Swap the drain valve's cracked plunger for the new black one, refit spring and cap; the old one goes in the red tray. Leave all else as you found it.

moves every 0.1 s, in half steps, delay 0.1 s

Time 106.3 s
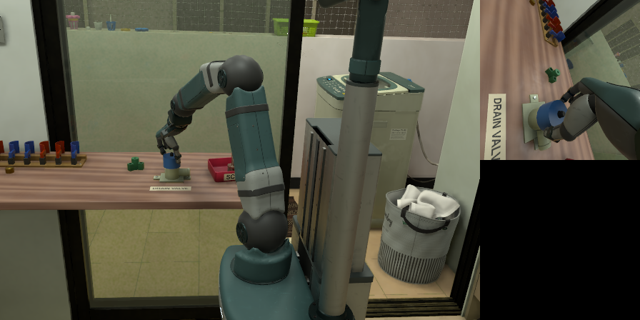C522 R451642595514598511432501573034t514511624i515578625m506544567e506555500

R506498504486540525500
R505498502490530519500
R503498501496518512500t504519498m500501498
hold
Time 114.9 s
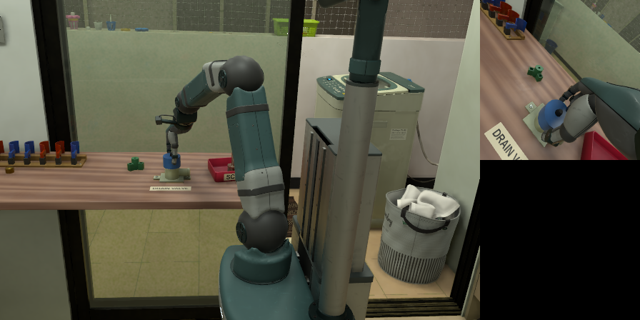C522 R452642596496600492463506593046t515505624i515588625m506543574e507556501

R491500495519446473500
R493502494522448474500
R495502493525450477500
R497500493524458479500
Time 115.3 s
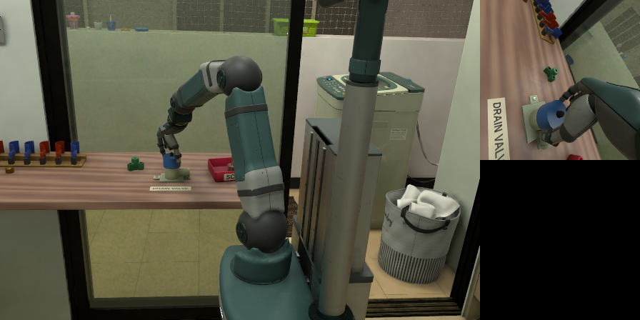C522 R451642595516598510430504572046t515505624i515588625m506543574e506556501

R498500494518470486500
R498500496511482491500
hold
hold
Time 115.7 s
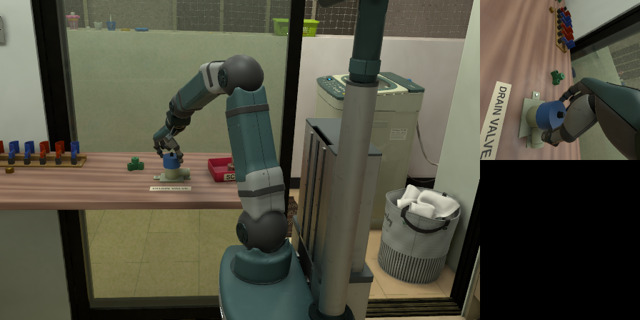C522 R451642595522594526418504556046t515505624i515588625m506543574e507555498

hold
hold
hold
R500502500
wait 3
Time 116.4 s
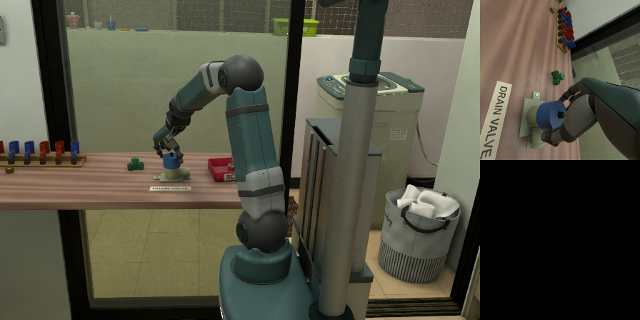C522 R451642595522594526418504557046t515505624i515588625m506543574e507555498

Rt500512500i500488500
hold
Rt500512500i500488500
Rt501500500i500496500
Rt501506500i501493500m500500499
Rt501514499i501487498m500500497
Rt501520498i502483497
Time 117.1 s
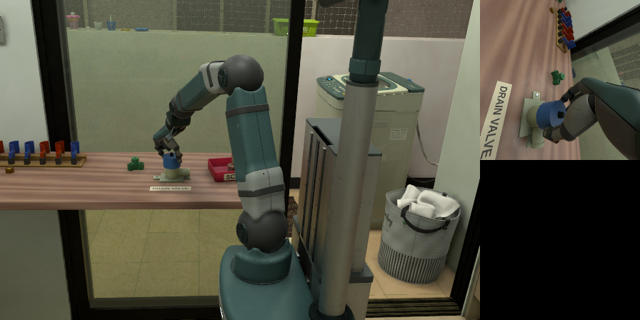C522 R451642595522594526418504557035t515511625i515578626m506543572e507555498

Rm500500497
R501500502499504503500t501521497i501482497m500500497
R501500502494512507500m500500497
R502498504486524514500t502521497m500500497
R505498507482536520500m500500497
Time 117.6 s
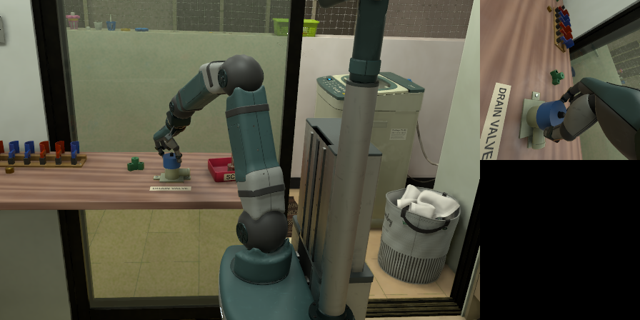C522 R451642595520595523420503560034t513511624i516578625m506543569e506555499

R506498509481544523500
R507498508482546525500t508521497m500500497
R509498507486542523500
R509500505490532519500t511521498m500500497
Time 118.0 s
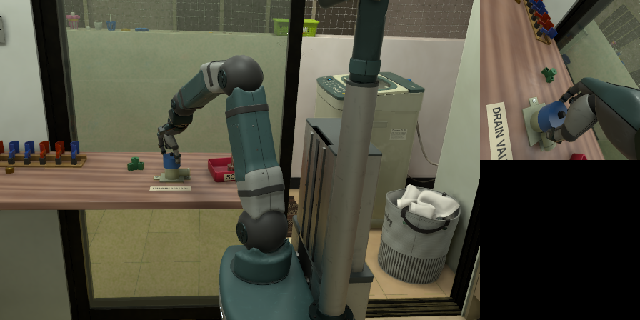C522 R451642595506600503443501582034t508512624i517578626m506544566e507555500

R509500505494520513500t515521498m500501498
R509500505498510505500
Rt519521498
Rt520521498m500501499
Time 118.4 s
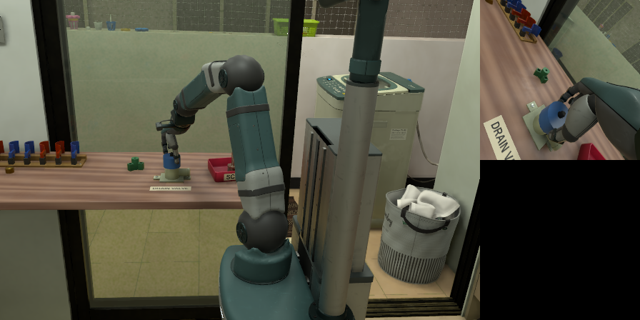C522 R450642595499600500453500588034t505512623i517577626m506545563e507555500

hold
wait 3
R510500504498512505500
R510500504496518510500
R510500504494520511500
